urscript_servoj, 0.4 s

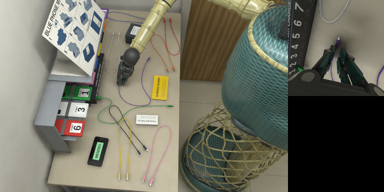R joints 87 19 64 98 65 55 -26, 733 96 34, 28 14 -95, -85 -43 -31, 18. Torso joints 813. Base. Camera 181 882 1396, 24 -47 -85, -89 -45 0
servoj([1.5207, 0.3237, 1.1170, 1.7134, 1.1268, 0.9553, -0.4507])
rq_move(215)
set_torso([0.813])
set_base([0.000, 0.000, 0.0000])

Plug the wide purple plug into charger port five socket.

servoj([1.5158, 0.3220, 1.1138, 1.7105, 1.1182, 0.9505, -0.4455])
set_base([0.000, 0.000, -0.0002])
